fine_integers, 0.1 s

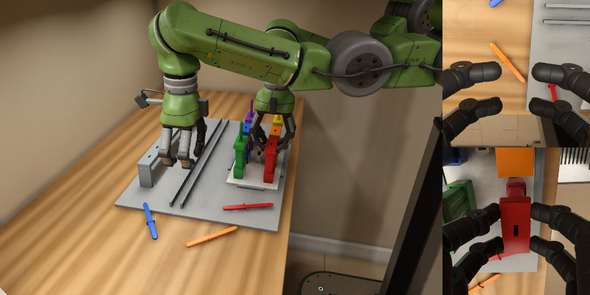R 359 78 121, 1 3 -100, -100 1 -1, 22, tips 19 -19 146, 18 18 145, -18 19 146, -18 -19 146. L 510 297 181, 0 0 -100, -1 -100 0, 24, tips 18 20 131, 18 -20 130, -18 -20 130, -18 20 131. Base. Camera 297 866 549, 21 -85 -49, -97 -24 0
35945,7780,12128,-21933,22166,233,2155,1861,-1914,14564,1842,1841,14522,-1842,1863,14570,-1842,-1886,14561,51039,29735,18063,-31406,126,7,2380,1830,1989,13059,1842,-1991,13005,-1842,-2019,13047,-1842,1998,13094,0,0,0

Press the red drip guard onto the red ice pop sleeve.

35784,7572,10530,-22028,22265,260,665,1853,169,13677,1842,-1262,13066,-1842,-1327,13008,-1842,1278,13006,51198,29800,17977,-31412,132,39,2397,1832,1949,13070,1842,-2057,12974,-1842,-2103,13036,-1842,2060,13027,-2,-8,1
